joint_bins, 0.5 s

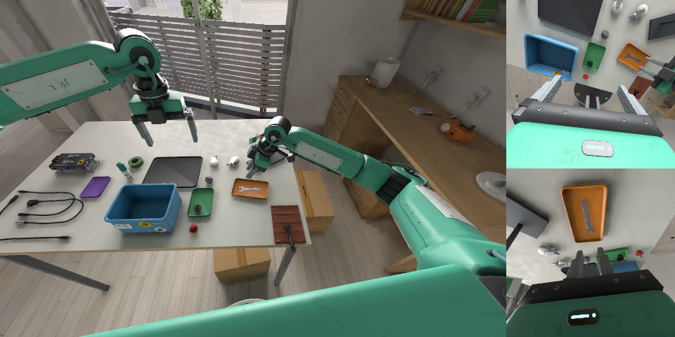R joints 58 34 -62 101 -106 79 -21, 596 -73 117, 8 42 -91, -98 19 0, 28. L joints 102 36 -87 101 -79 98 -114, 570 143 319, 0 0 -100, 0 -100 0, 110. Torso joints 648. Camera 134 -12 638, 67 -11 -73, -16 -99 0

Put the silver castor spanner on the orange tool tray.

129 128 128 129 129 129 128 64 128 128 128 128 128 128 128 255 128
